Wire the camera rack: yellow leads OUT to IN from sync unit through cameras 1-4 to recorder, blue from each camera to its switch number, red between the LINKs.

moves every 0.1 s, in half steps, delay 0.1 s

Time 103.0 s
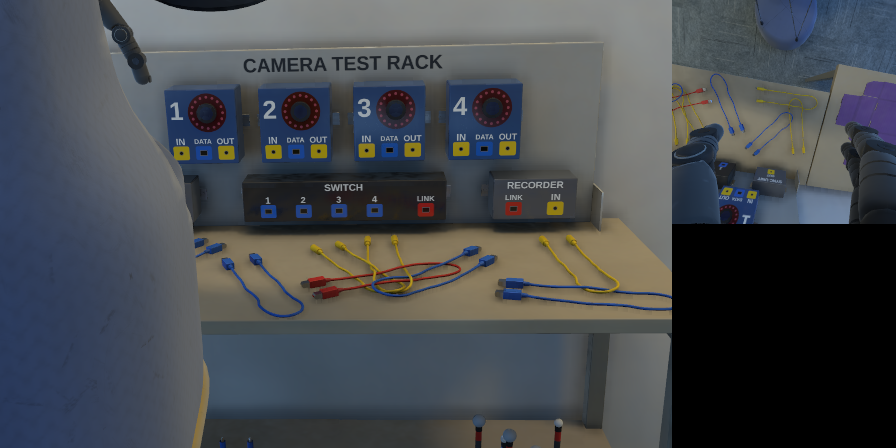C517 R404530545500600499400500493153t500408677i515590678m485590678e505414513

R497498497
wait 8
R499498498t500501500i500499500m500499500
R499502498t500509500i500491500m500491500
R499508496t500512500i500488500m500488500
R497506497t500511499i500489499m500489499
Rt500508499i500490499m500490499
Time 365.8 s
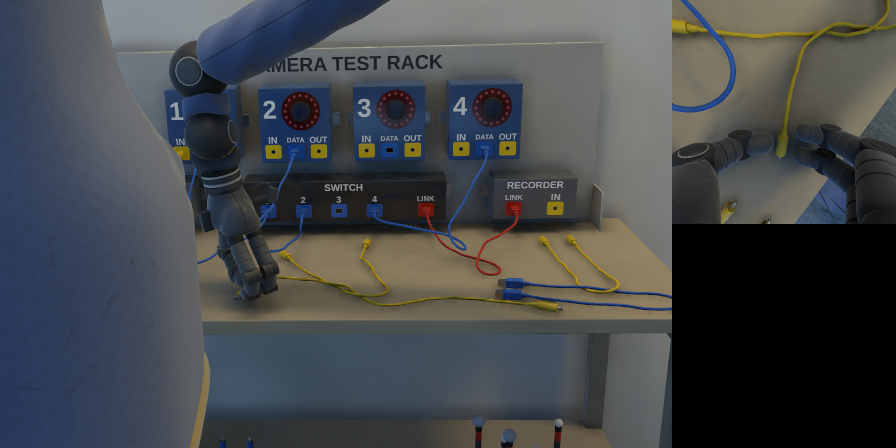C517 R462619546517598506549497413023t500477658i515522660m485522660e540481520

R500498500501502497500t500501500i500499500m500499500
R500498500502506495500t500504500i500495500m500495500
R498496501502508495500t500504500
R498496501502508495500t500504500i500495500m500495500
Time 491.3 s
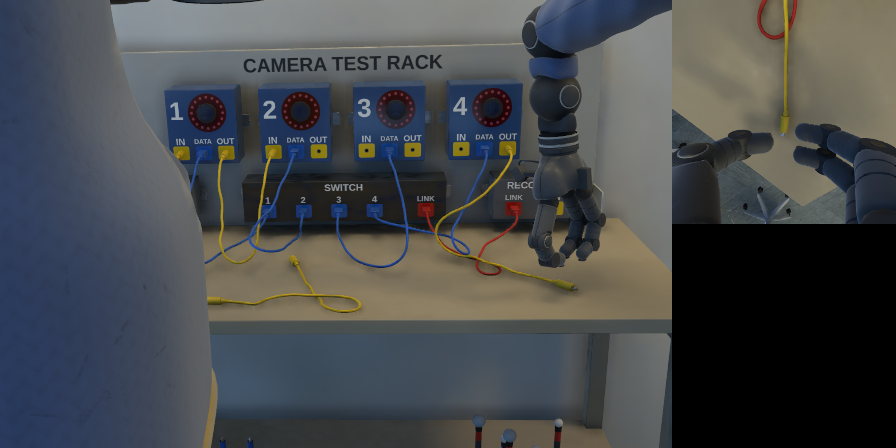C517 R589609546511599493574497568024t500476658i515522660m485522660e605482454

R499496498
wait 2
R499496498
hold
R499496498
hold
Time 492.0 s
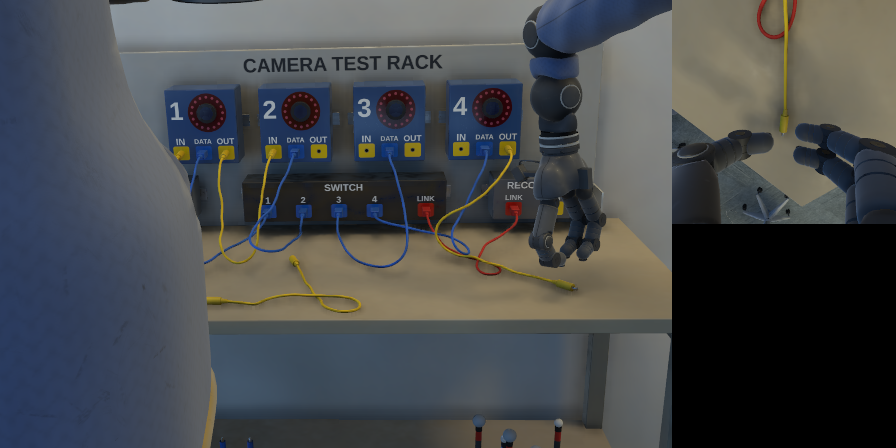C517 R590609546511599493573497568024t500476658i515522660m485522660e605482454

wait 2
R497500499
R496504501500502500500
R496506501
R496506501
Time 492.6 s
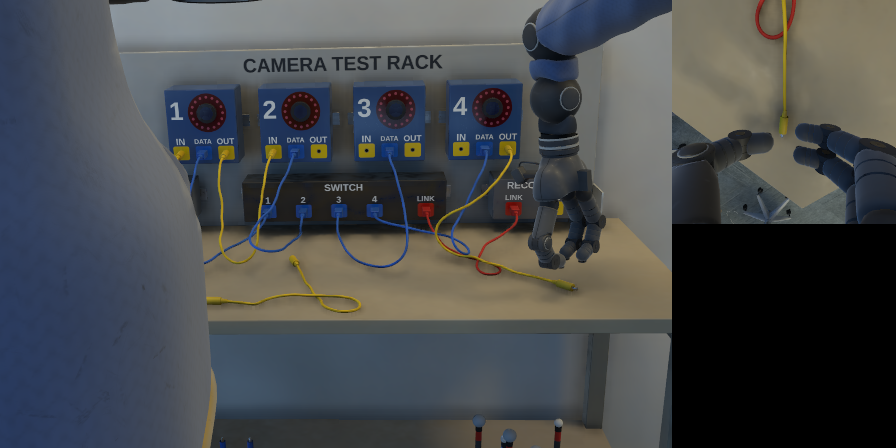C517 R590610547510599493574497567024t500476658i515522660m485522660e605483455

R496506501
R494506502500502500500
R494506502
R494506502
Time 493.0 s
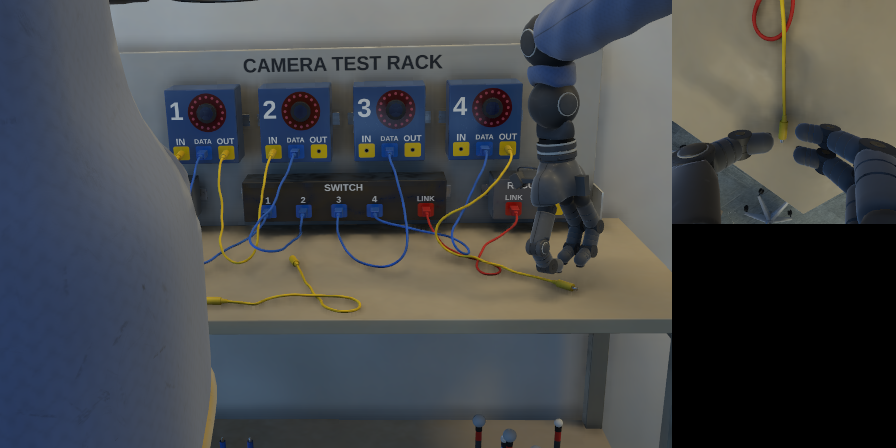C517 R589613548510599493575497567024t500476658i515522660m485522660e604483456

R496506501502502499500
R496506501
R496506500
R494506502500502500500
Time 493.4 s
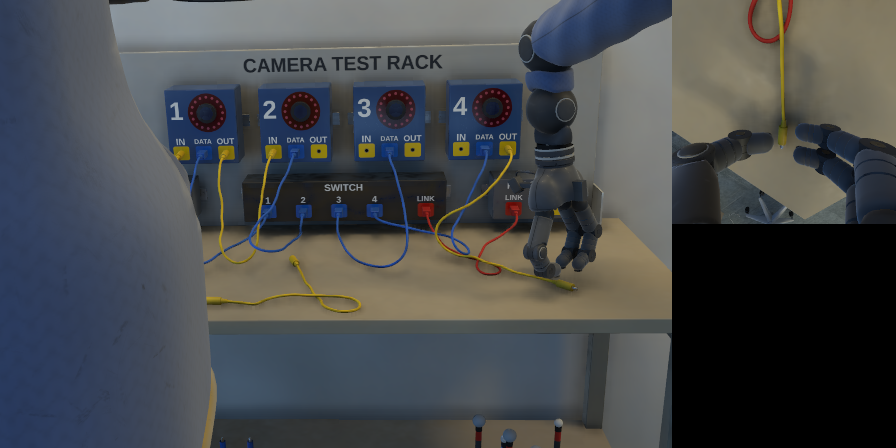C517 R589615548510599493575497566024t500476658i515522660m485522660e603484457

R494506502e492502518
R496506501e492500514
R497506499
R499506498
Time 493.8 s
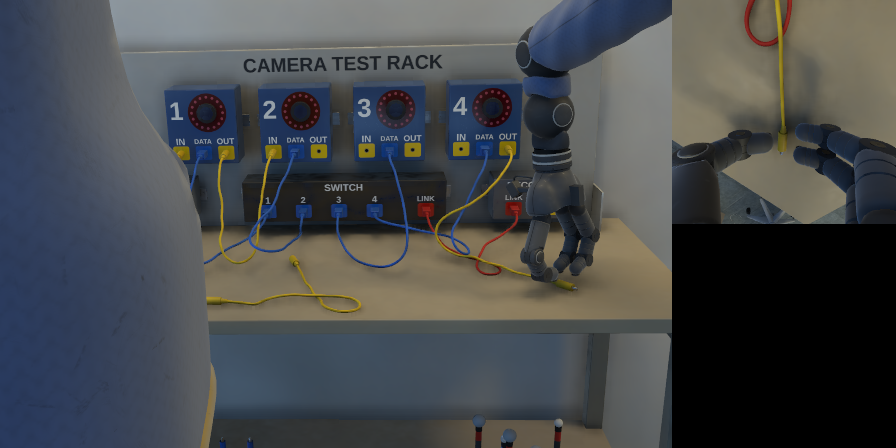C517 R588617549510599493576497565024t500476658i515522660m485522660e602484459

R497506499
R497506499
R497506499
R499506498
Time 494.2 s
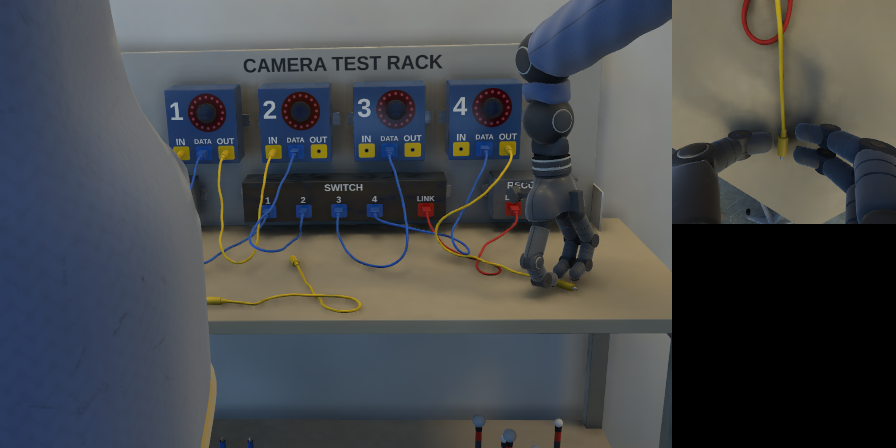C517 R588619549510599493576497565024t500476658i515522660m485522660e602485460

R499506496
R499504496
R497504499
R497496499
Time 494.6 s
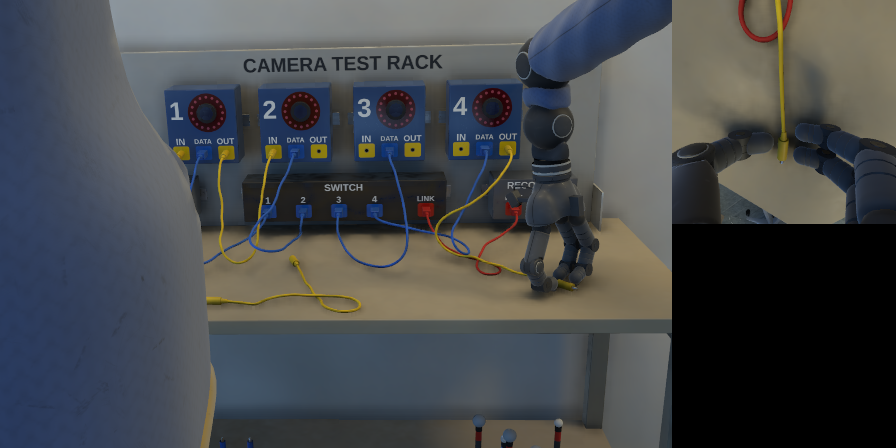C517 R588621549510599493576497565024t500476658i515522659m485522660e602486460

hold
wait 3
Ri500500501
Rt500505501i500496501m500495500
R499492498t500505500
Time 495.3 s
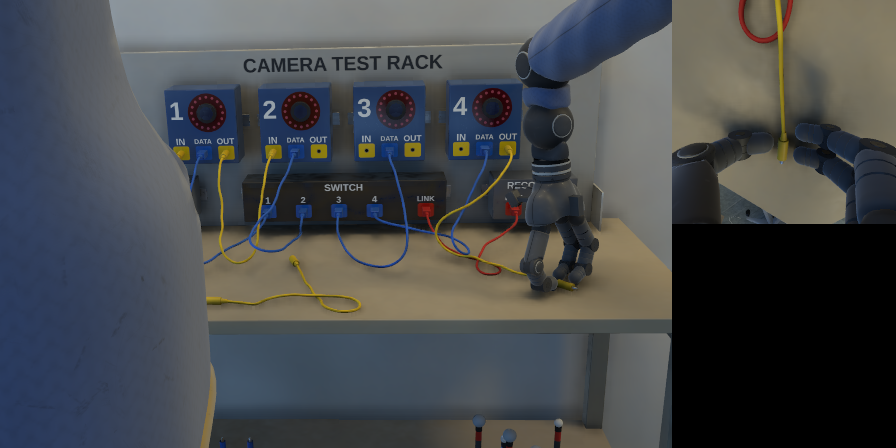C517 R588621549510599493576497565023t500477658i515522660m485522660e602486460

Ri500495500m500495500
Rt500503500i500495500m500495500
Rt500503500i500495500m500495500
Rt500503500i500495500m500495500
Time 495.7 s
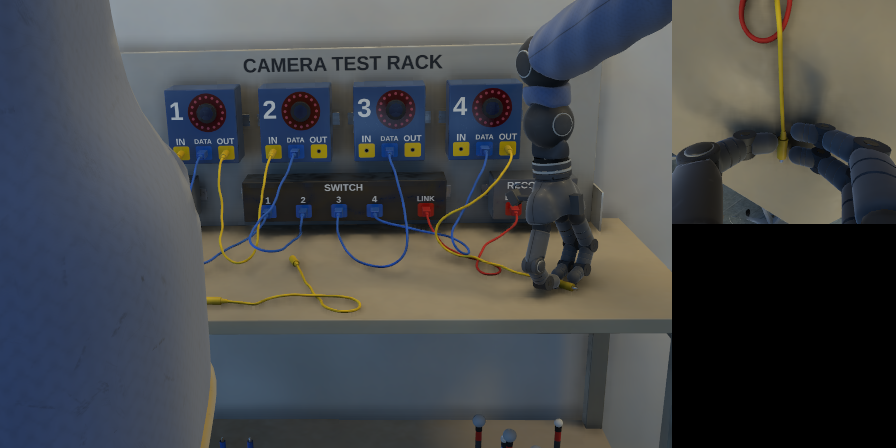C517 R588620549510599493576497565012t500482659i515516660m485516660e602486460

Rt500504500i500495500m500495500
Rt500504500i500495500m500495500
Rt500499500i500495500m500499500
R497496497t500504497i500496498m500495497
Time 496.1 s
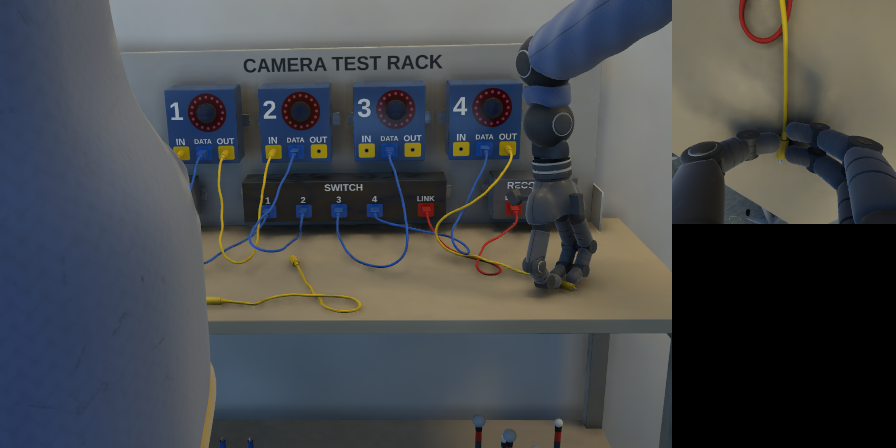C517 R588620549510599493576497565005t500485659i515511661m485512661e602485460

Rt500512492i500491494m500489493
Rt500511494i500493495m500491495
Rt500511494i500493496m500490495
R499496498
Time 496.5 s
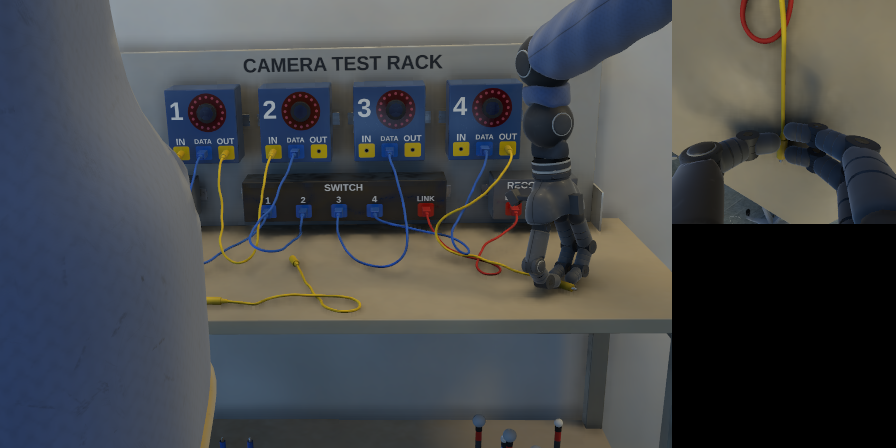C517 R588620549510599493576497565004t500484659i515509660m485512661e602486460

Rt500512493i500492495m500489494
R499488498t500513493
R501466502
R504436505500490500500t500514492i500491495m500487494
R509402507499462498500
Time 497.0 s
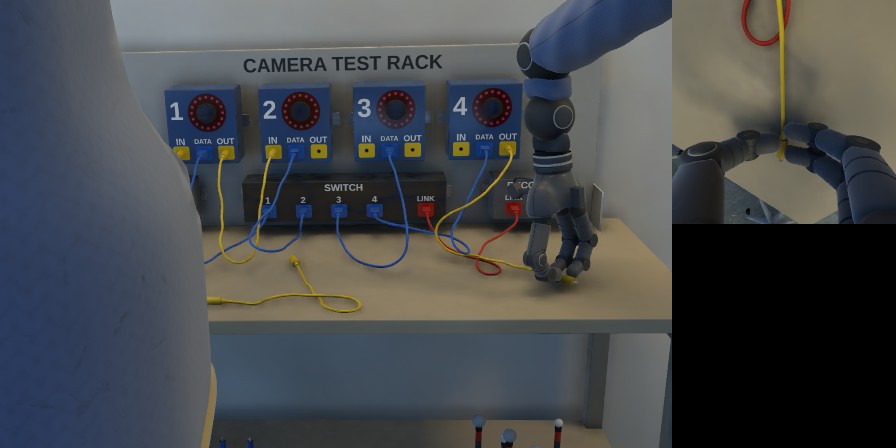C517 R588616550510599493575497566003t500485659i515509660m485512661e602485459

R516388513497434499500t500515491i500489494m500486493e510464481
R529404525497420499500e505466490
R541430538497418499500t500516490i500488493m500485491e497472503
R538446554497416499500
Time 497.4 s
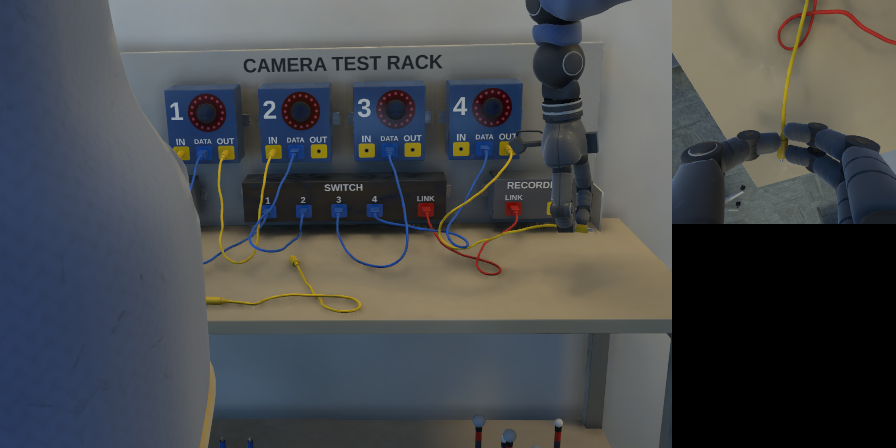C517 R594596554513599498536497593003t500485660i515509660m485512662e605478454

R530452566497414499500
R519452570497412499500t500517488i500487492m500484490
R511448567499412498500e478478538
R506446566499412498500e477476539
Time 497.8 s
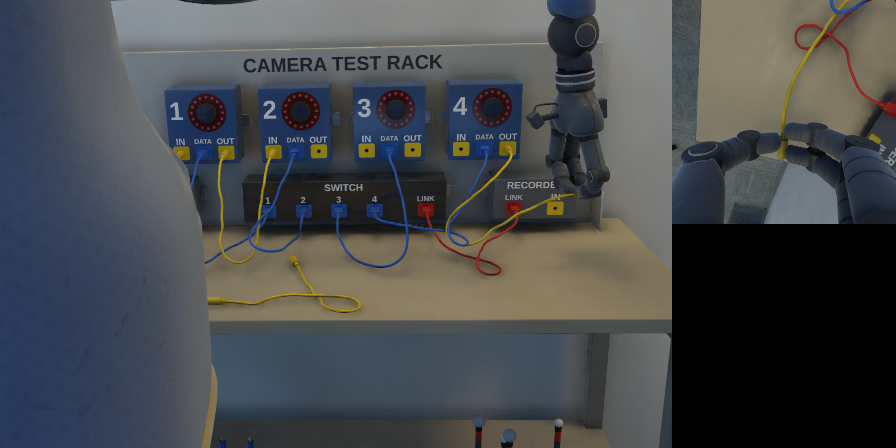C517 R600586569511599504473499596003t500485660i515509660m485512662e602473459

R505446567499412498500t500519488i500486492m500483490e473472541
R504468569499412498500
R505494573501414497500t500519487i500485491m500482489
R504538559501414497500t500520486m500481489
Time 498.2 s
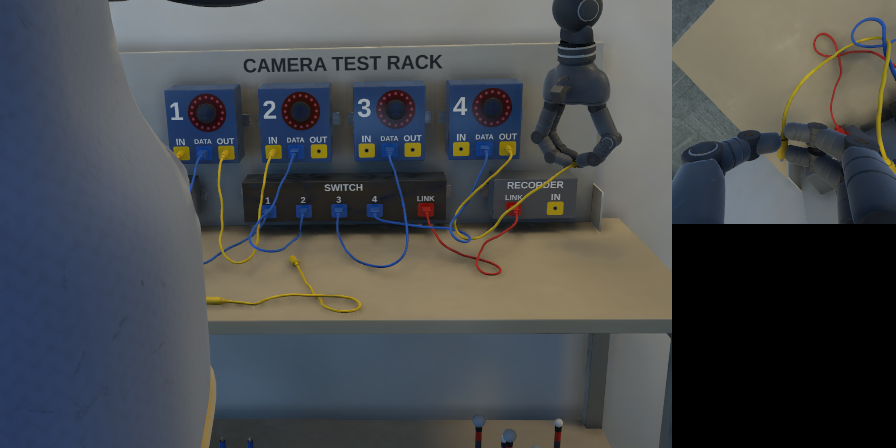C517 R601578584507599510420499560003t500485660i515509661m485512662e597468467

R503584531501412497500e476530542
R502612516501428497500e477542539
R501618519502456499500i500484490e468558549
R500594532502480499500e460568556
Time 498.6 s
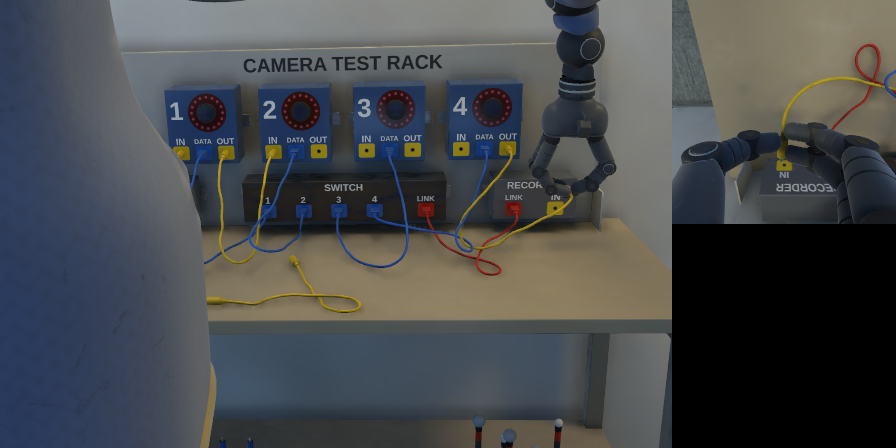C517 R602597592501599512400500509003t500485660i515509661m485512662e591472476

R501560547e452566564
R501526547
R499508537
R500498522
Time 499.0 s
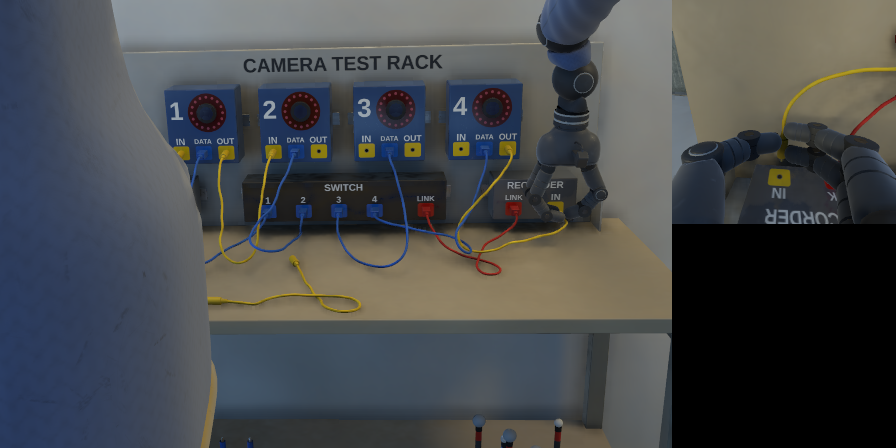C517 R603609602500599512400500503003t500485660i515509661m485512662e582482488

hold
hold
R499496496502500499500
R497496497
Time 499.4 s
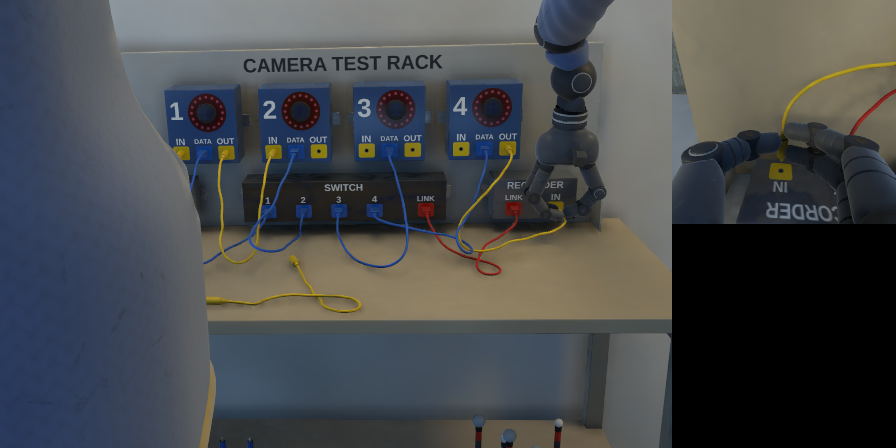C517 R603609604501599513400500504003t500485660i515509661m485512662e580483491

hold
hold
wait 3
R499496496
hold
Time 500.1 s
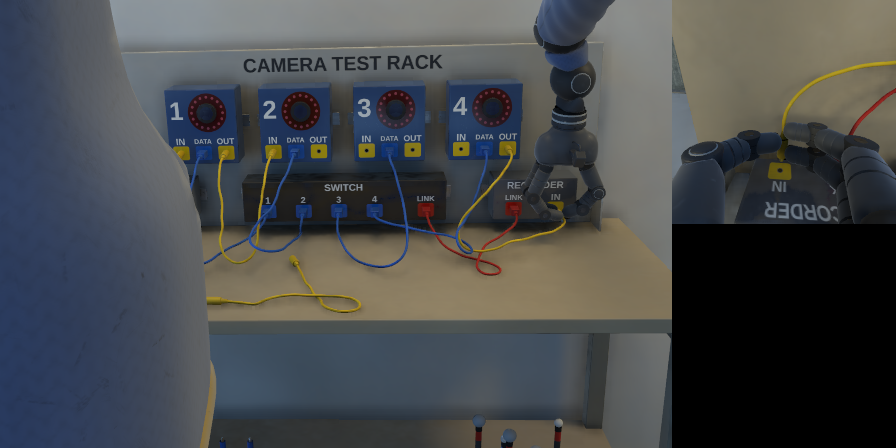C517 R603609604501599513400501504003t500485660i515509661m485512662e580483490

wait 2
R499496503
R499496509
R499496513
R499496513
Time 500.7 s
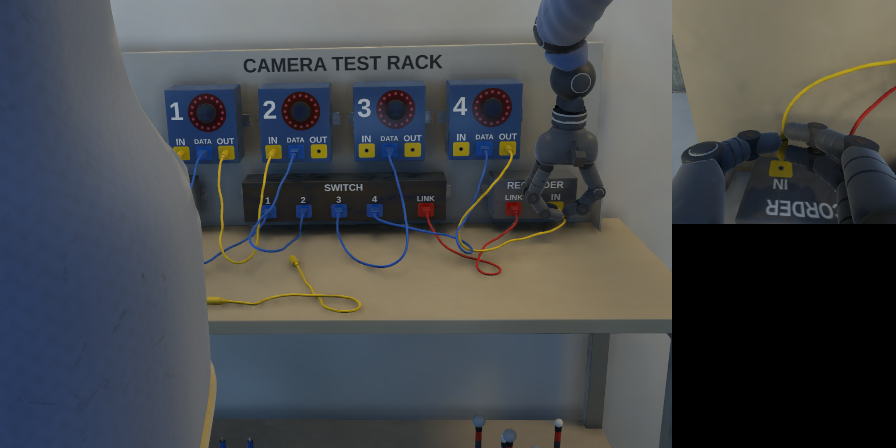C517 R603609606501599513400500504003t500485660i515509661m485512662e579484492

R497496510
R500494504500500500500
R499494503
R498496505
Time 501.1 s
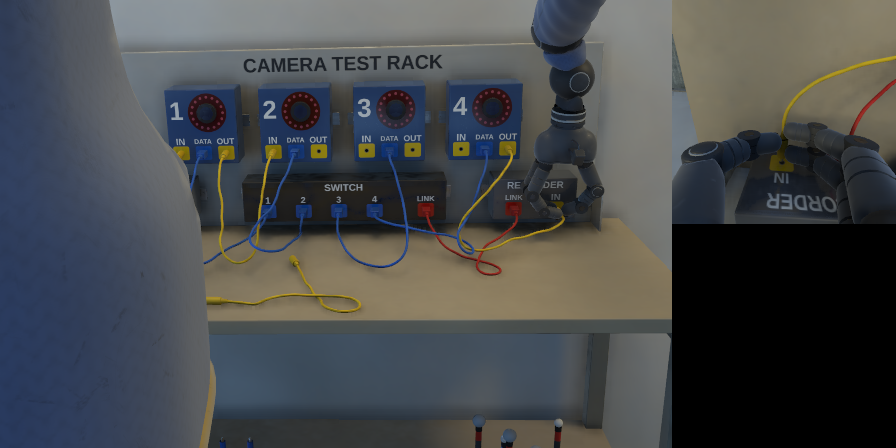C517 R603609608501599513400500504003t500485660i515509661m485512662e576485495

R498496505
R498494505
hold
R499496503
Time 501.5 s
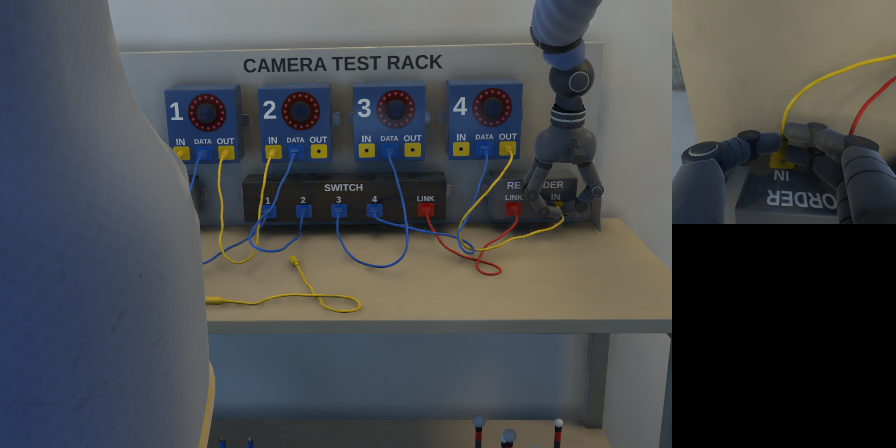C517 R603609609501599513400500503003t500485660i515509661m485512662e574486496

R500496500500500500500
hold
hold
R499496503
R498496507
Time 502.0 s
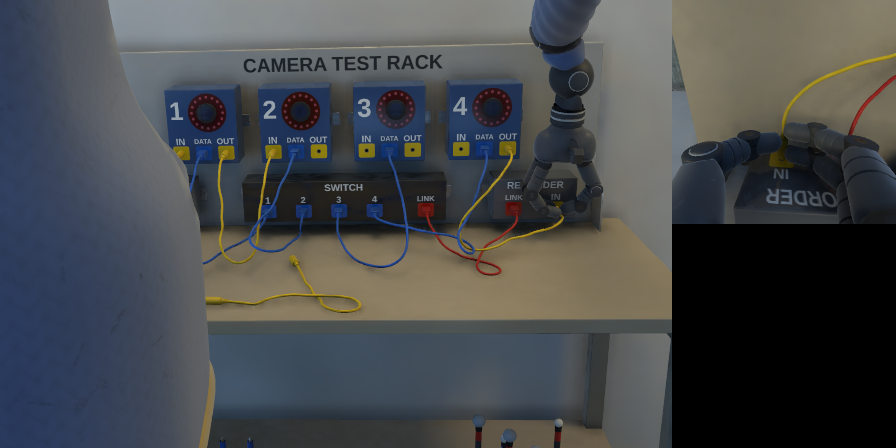C517 R603609609500599513400500503003t500485660i515509661m485512662e574486497

R500496511
R500496511
R500496511
R500496511
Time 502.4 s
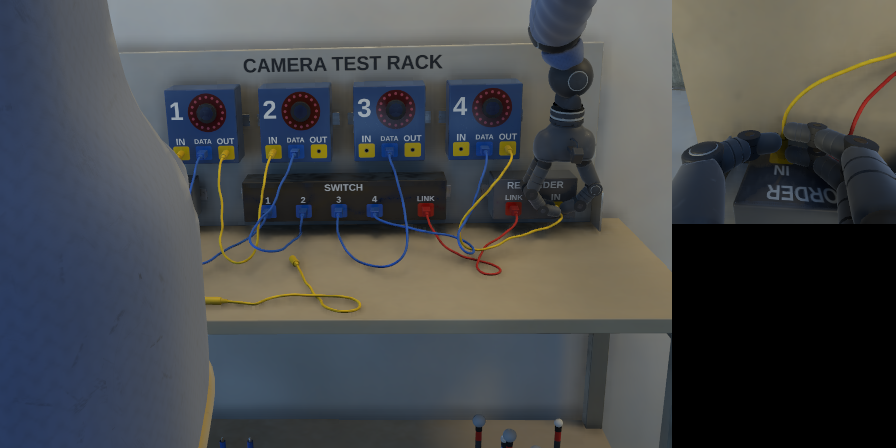C517 R603609611500599513400500503003t500486660i515509661m485512662e571487498

R500496511
R500496511
hold
hold
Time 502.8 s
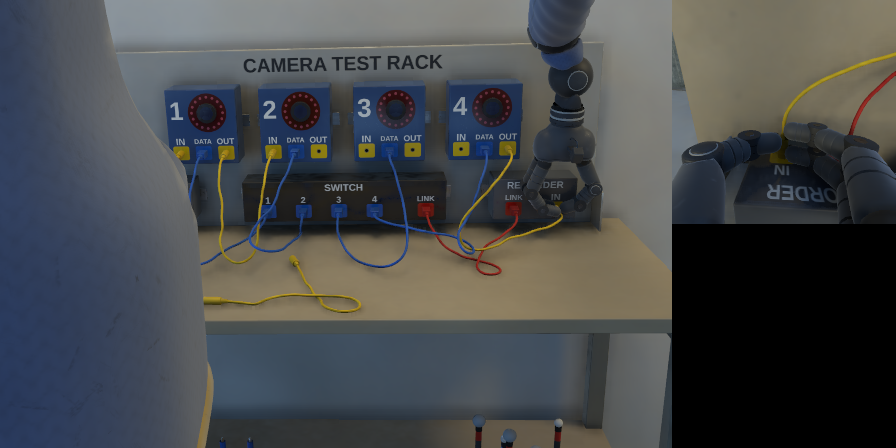C517 R603609611500599512400500503003t500486660i515509661m485512662e570487499

R500496500
R499496492
hold
R497496493
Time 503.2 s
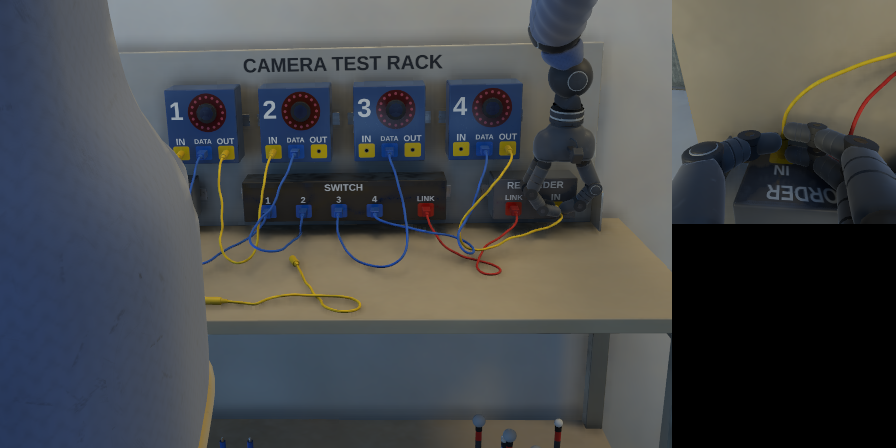C517 R603609611501599513400500503003t500486660i515509661m485512662e572486498

hold
hold
Rt500518487i500487491m500483489
Rt500507494i500498495m500494494
Rt500494497i500510498m500507497
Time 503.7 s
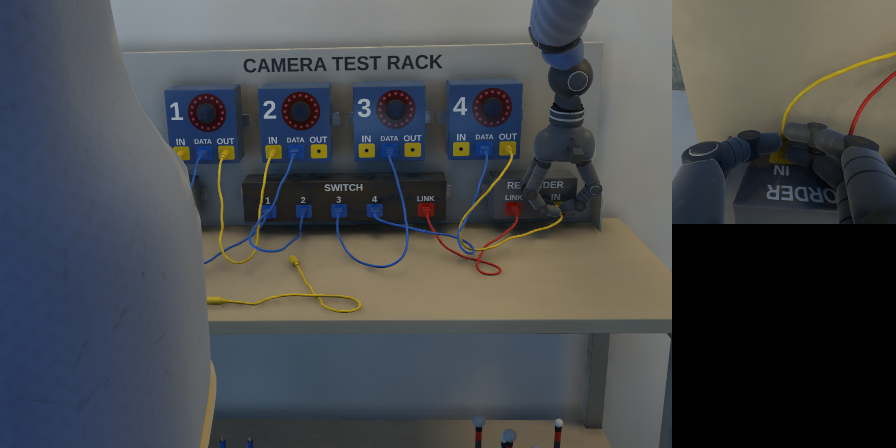C517 R603609611500599513400500503003t500486660i515509661m485512662e573486497

Rt500490499i500514500m500511498
Rt500488500i500514501m500512499
Rt500493501i500508501m500507501
Ri500503500
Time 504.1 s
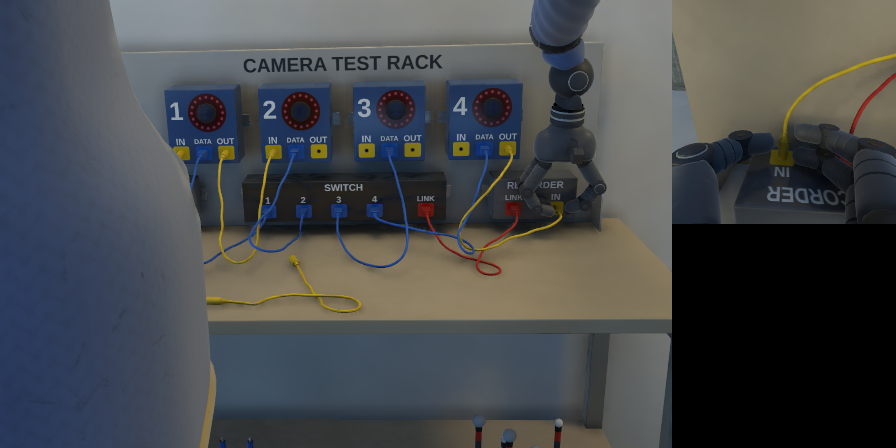C517 R603609610500599513400500503024t500476658i515522660m485523660e573486497

hold
Rt500501500
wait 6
R496496495
hold
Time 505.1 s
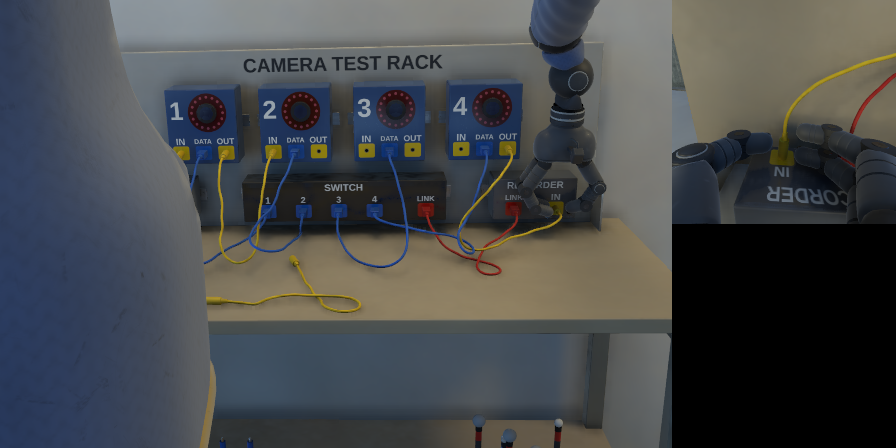C517 R603609610500599513400500503026t500475658i515524660m485524660e573486497

hold
hold
R497472486t500501500i500499500m500499500
R497452469t500503499i500497499m500497499
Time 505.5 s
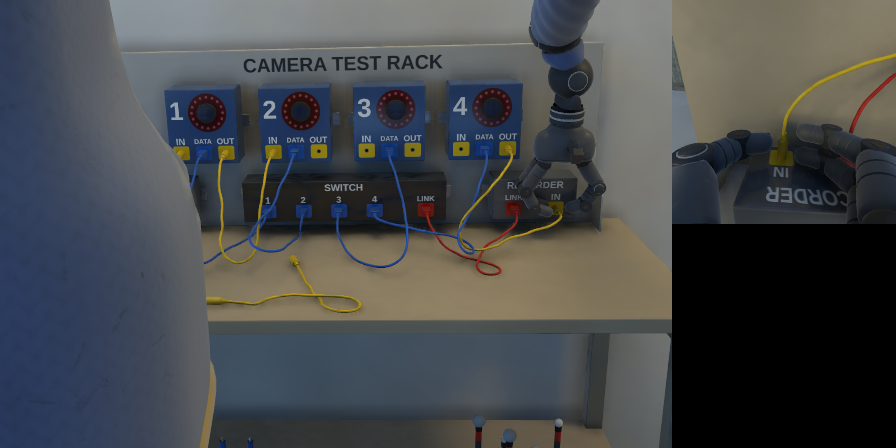C517 R603609610500599513400500503026t500475658i515524660m485524660e573486497

R497446437t500501500i500499500m500499500
R493456410t500503499i500497499m500497499e572466420
R494442412499496503500t500499501i500500501m500500501
R493412432499492503500
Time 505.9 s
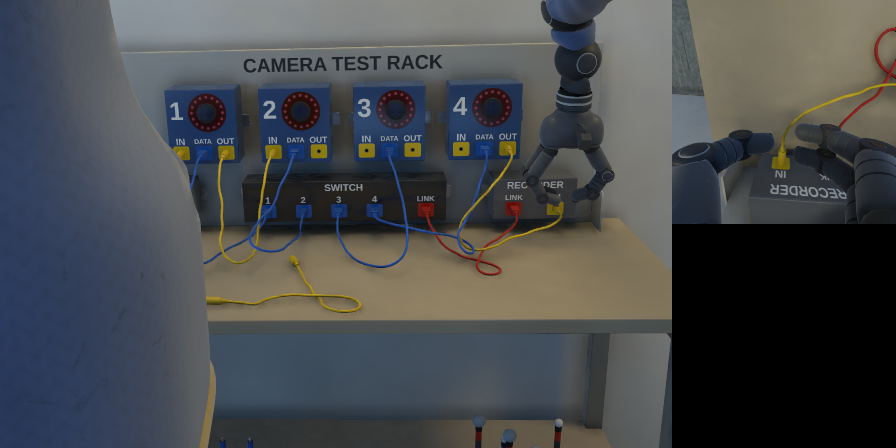C517 R602598596501599513400501503021t500478658i515521659m485522660e587478482

R492390447498486501500
R493384454498482501500
R488416436497478503500e529472448
R481472408497476503500e539492429
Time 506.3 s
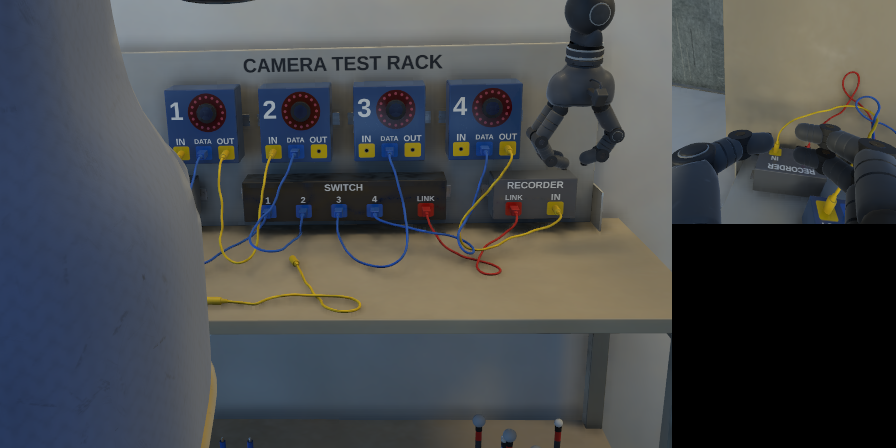C517 R601576585499599514400500492023t500476659i515522660m485522661e597468467

R458514398498474501500
R428524408498474501500
R399518428496472501500
R385514442496470501500
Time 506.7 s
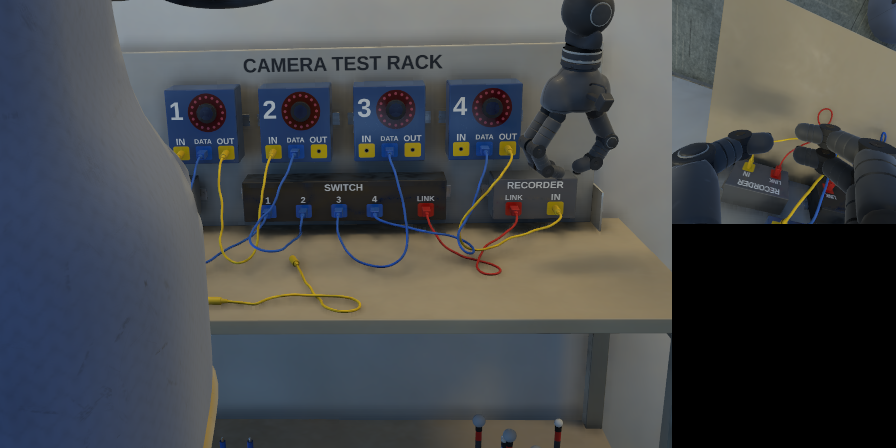C517 R590579565497599513403500474023t500476659i515522660m485522661e606469449

R380510450497470503500e502502495
R379506453499470503500e500498500
R377504456499468503500e495498510
R378504457497468503500e491498521
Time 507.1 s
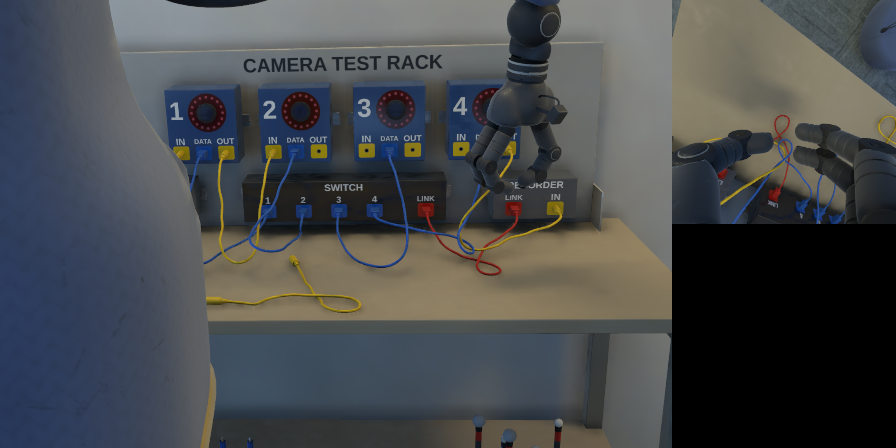C517 R566581555494599511412500453023t500476659i515522660m485522661e608470446

R375506461497468503500e488494528
R375508465499466503500
R374510470499466503500
R374512474499468503500
